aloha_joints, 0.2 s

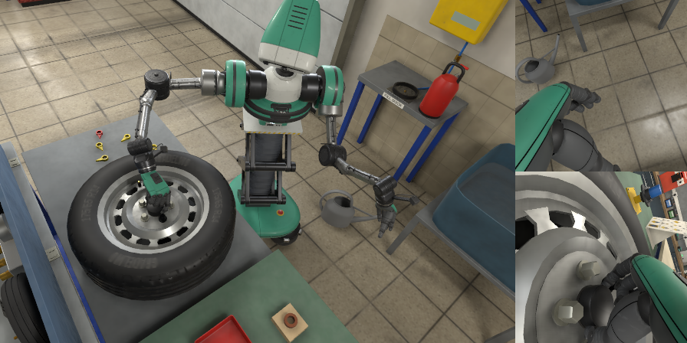R joints -49 94 52 88 114 -48 -67, 532 -484 182, 30 -23 -93, 62 78 1, 34, tips 11 13 124, 13 78 125, 6 45 63, -10 43 56, -22 42 51. L joints 52 -1 15 78 -31 -108 115, 616 373 132, 56 -10 -82, 55 -70 46, 96, tips 15 12 123, 21 -106 124, 4 -106 125, -13 -107 122, -28 -104 102. Torso joints 241. Base. Camera 1251 -294 1185, -66 14 -74, 8 99 11
[0.912, -0.010, 0.265, 1.355, -0.537, -1.876, 2.016, 1.00, 0.015, 0.012, 0.123, 0.021, -0.106, 0.124, 0.004, -0.106, 0.125, -0.013, -0.107, 0.122, -0.028, -0.104, 0.102, -0.861, 1.643, 0.916, 1.537, 1.996, -0.832, -1.163, 0.35, 0.011, 0.013, 0.124, 0.013, 0.078, 0.125, 0.006, 0.045, 0.063, -0.010, 0.043, 0.056, -0.022, 0.042, 0.051, 0.241, 0.000, 0.000, 0.000]

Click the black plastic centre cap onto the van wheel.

[0.918, -0.010, 0.263, 1.347, -0.539, -1.876, 2.019, 1.00, 0.015, 0.012, 0.123, 0.021, -0.106, 0.124, 0.004, -0.106, 0.125, -0.013, -0.107, 0.122, -0.028, -0.104, 0.102, -0.868, 1.652, 0.906, 1.524, 2.013, -0.833, -1.177, 0.20, 0.017, 0.051, 0.114, 0.019, 0.041, 0.113, 0.006, 0.045, 0.063, -0.011, 0.043, 0.056, -0.022, 0.042, 0.050, 0.240, 0.000, 0.000, 0.000]
